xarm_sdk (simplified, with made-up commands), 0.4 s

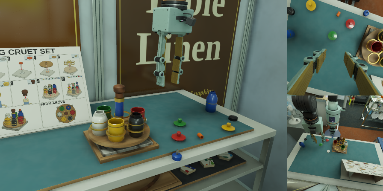R 840 -11 184, 0 2 -100, -17 98 2, 61. Camera 174 451 381, 83 -45 -32, -47 -88 3
arm.set_servo_cartesian([840.0, -11.1, 184.1, 179.1, -0.1, -170.0])
arm.set_gripper_position(295)

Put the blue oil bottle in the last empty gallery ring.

arm.set_servo_cartesian([845.0, -114.4, 172.7, 179.9, -0.2, -170.0])
arm.set_gripper_position(296)
